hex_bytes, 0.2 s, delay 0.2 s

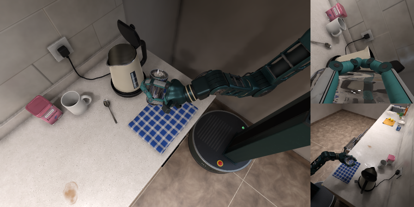R -37 510 321, -91 13 39, 26 -57 78, 11, tips 0 -8 152, 2 1 149, -26 15 148. Camera 723, 0 90 43, 100 0 0

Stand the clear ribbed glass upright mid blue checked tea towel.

7136AD7A67E47CB661EB6800800800800800800800800800
